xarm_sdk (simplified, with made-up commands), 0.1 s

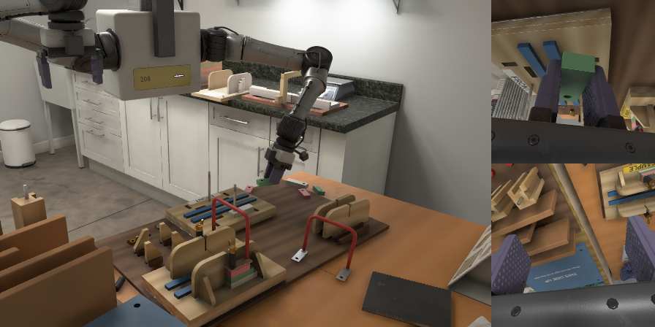R 465 -399 518, 0 0 -100, 0 100 0, 94. L 420 214 134, -10 -31 -94, 96 -27 -1, 24. Base. Camera 1436 -668 698, -74 56 -36, 60 80 3
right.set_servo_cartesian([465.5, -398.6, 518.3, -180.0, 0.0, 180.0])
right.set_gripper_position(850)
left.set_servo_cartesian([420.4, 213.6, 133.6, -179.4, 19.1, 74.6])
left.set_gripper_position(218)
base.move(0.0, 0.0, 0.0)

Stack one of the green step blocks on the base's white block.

right.set_servo_cartesian([465.5, -398.5, 518.7, -180.0, 0.0, 180.0])
left.set_servo_cartesian([423.3, 172.3, 166.5, -178.7, 18.8, 81.9])
left.set_gripper_position(9)
base.move(-0.1, 0.0, 0.0)
